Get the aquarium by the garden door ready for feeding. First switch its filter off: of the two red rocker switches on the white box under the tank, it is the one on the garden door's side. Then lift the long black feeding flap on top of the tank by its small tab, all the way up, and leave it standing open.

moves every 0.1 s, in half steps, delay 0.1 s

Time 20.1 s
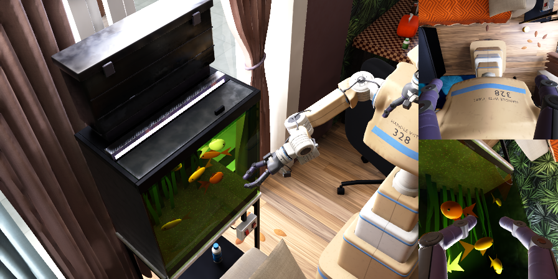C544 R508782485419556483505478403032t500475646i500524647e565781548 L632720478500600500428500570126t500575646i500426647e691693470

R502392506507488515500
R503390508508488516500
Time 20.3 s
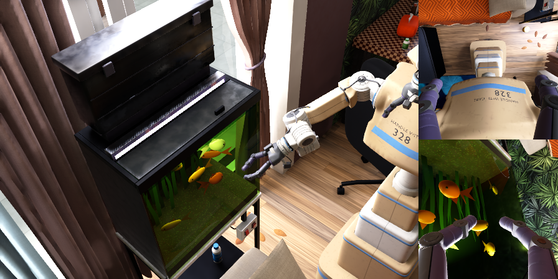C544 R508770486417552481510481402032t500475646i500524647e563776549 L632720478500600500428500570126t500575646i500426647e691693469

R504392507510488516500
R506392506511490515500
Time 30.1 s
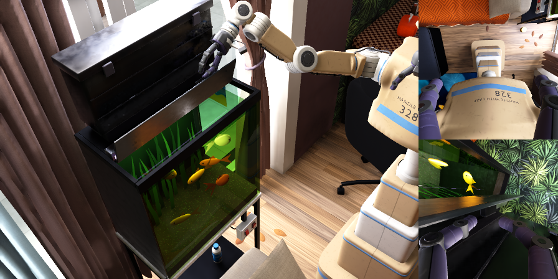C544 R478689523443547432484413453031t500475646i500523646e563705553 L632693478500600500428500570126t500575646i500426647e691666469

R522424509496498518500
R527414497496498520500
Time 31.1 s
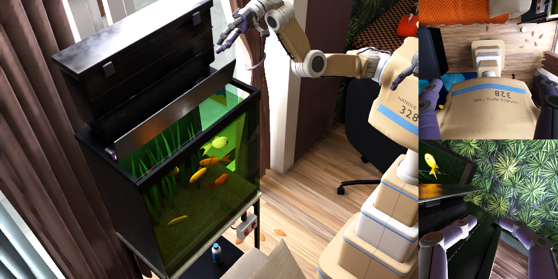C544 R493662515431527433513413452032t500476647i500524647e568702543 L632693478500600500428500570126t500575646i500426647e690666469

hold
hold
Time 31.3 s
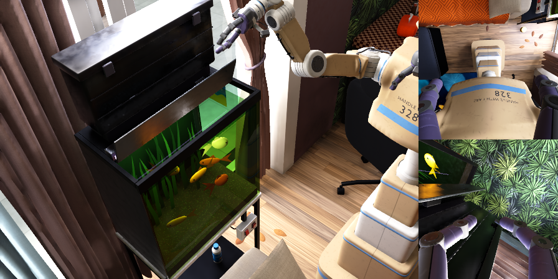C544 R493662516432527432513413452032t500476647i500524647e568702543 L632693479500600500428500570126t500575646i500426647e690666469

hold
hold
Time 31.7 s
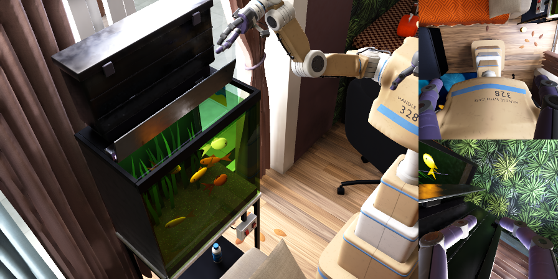C544 R493662515432527432513413452032t500476647i500524647e568702543 L632693478500600500428500570126t500575646i500426647e690666469

hold
hold
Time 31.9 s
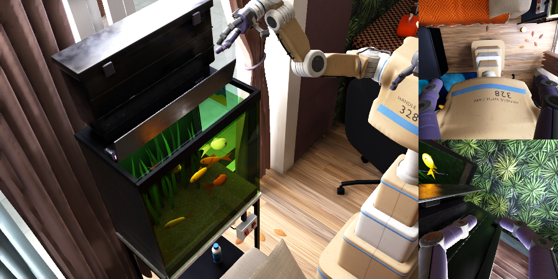C544 R493662515432527432513413452032t500476647i500524647e568702543 L632693478500600500428500570126t500575646i500426647e690666469

hold
hold
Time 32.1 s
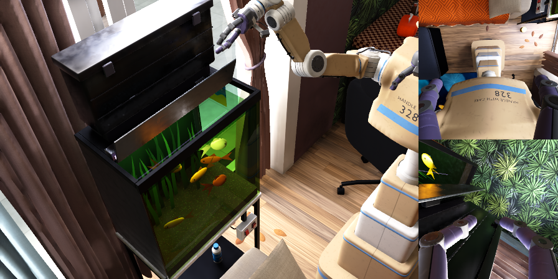C544 R493662515432527432513413452032t500476647i500524647e568702543 L632693478500600500428500570126t500575646i500426647e690666469

hold
hold
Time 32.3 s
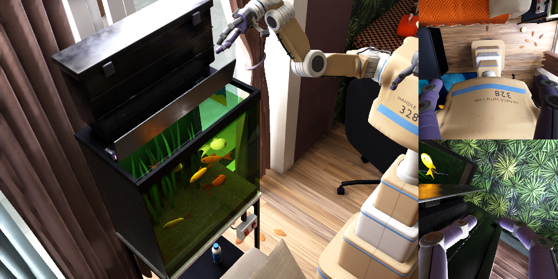C544 R493662515432527432513413452032t500476647i500524647e568702543 L632693478500600500428500570126t500575646i500426647e690666469

hold
hold
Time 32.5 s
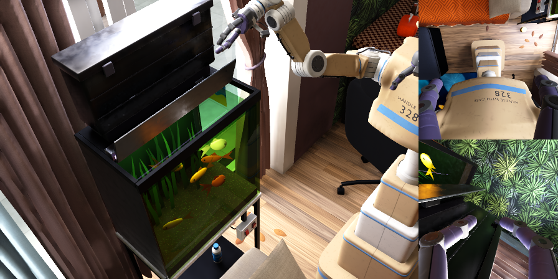C544 R493662515432527432513413452032t500476647i500524647e568702543 L632693478500600500428500570126t500575646i500426647e690666469

hold
hold
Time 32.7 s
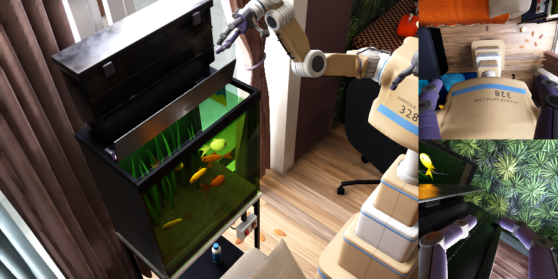C544 R493662515432527432513413452032t500476647i500524647e568702543 L632693478500600500428500570126t500575646i500426647e690666469

hold
hold
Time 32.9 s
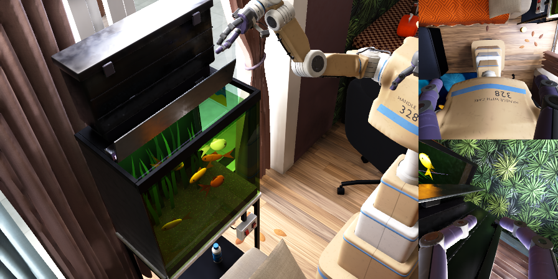C544 R493662515432527432513413452032t500476647i500524647e568702543 L632693478500600500428500570126t500575646i500426647e690666469

hold
hold
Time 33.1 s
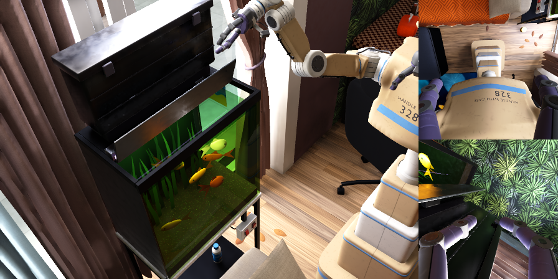C544 R493662515432527432513413452032t500476647i500524647e568702543 L632693478500600500428500570126t500575646i500426647e690666469

done
